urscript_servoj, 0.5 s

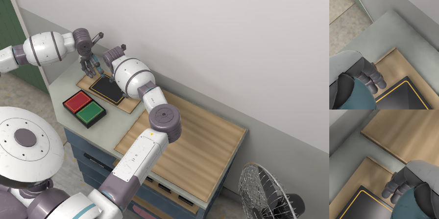R joints 121 0 -98 73 -90 87 -25, 745 258 951, -4 53 -85, 15 -84 -53, 76, tips 22 10 153, 30 106 155, 6 106 154. L joints 107 64 -79 96 80 -92 121, 736 407 951, 2 -53 -85, -3 -85 53, 76, tips 21 -10 153, 30 -106 155, 6 -107 155. Torso joints 430. Base. Camera 6 -549 2267, 47 33 -81, 61 -79 3
servoj([2.1043, -0.0032, -1.7061, 1.2771, -1.5669, 1.5155, -0.4338]) # right
rq_move(92) # right
set_thumb([0.022, 0.010, 0.153]) # right
set_index([0.030, 0.106, 0.155]) # right
set_middle([0.006, 0.106, 0.154]) # right
servoj([1.8682, 1.1189, -1.3841, 1.6782, 1.3973, -1.6110, 2.1103]) # left
rq_move(92) # left
set_thumb([0.021, -0.010, 0.153]) # left
set_index([0.030, -0.106, 0.155]) # left
set_middle([0.006, -0.107, 0.155]) # left
set_torso([0.430])
set_base([0.000, 0.000, 0.0000])

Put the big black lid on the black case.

servoj([2.0887, -0.0055, -1.7156, 1.2719, -1.5785, 1.5016, -0.4433]) # right
rq_move(93) # right
set_index([0.030, 0.106, 0.154]) # right
servoj([1.8488, 1.1167, -1.3866, 1.6755, 1.3837, -1.5915, 2.1127]) # left
rq_move(91) # left
set_base([0.000, 0.000, 0.0001])
